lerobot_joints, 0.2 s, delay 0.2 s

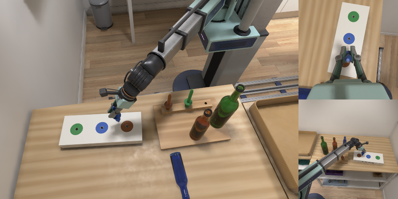R joints -47 91 134 129 -24 -63 -136, 681 546 163, 59 9 -80, 14 -99 0, 12. Torso joints 625. Camera 571 931 854, -7 -52 -85, -99 15 -1
{"j1.pos": -46.6, "j2.pos": 90.9, "j3.pos": 134.4, "j4.pos": 129.5, "j5.pos": -24.4, "j6.pos": -63.0, "j7.pos": -135.8, "grip.pos": 13, "t1.pos": 624.8}

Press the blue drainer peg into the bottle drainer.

{"j1.pos": -46.1, "j2.pos": 90.9, "j3.pos": 138.8, "j4.pos": 133.8, "j5.pos": -24.1, "j6.pos": -62.8, "j7.pos": -136.4, "grip.pos": 0, "t1.pos": 624.8}
